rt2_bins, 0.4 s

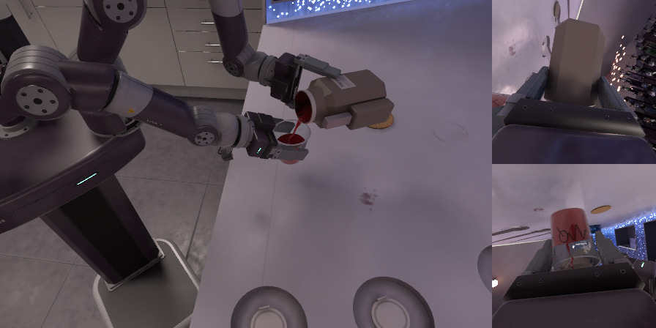R 314 492 136, 32 82 -47, -93 37 1, 77. L 316 579 225, 92 38 -10, 4 15 99, 92. Camera 693 122 683, -55 34 -76, 59 81 -6

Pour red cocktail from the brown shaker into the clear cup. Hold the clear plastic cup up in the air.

0 128 128 128 128 128 128 58 128 135 120 75 142 132 34
